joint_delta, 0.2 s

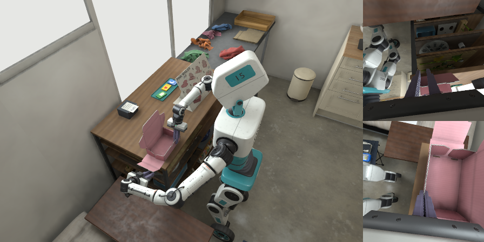R joints 84 15 -94 94 -94 71 -10, 432 48 901, 1 24 -97, 100 -3 0, 3. L joints 49 59 -57 63 125 -84 78, 472 325 867, -2 -77 -64, 100 -3 1, 20. Torso joints 387. Base. Camera -132 949 2232, 34 -60 -73, -89 -45 -4

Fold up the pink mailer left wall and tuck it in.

R498500498499497498500497 L482491499528494534513500 B500500500
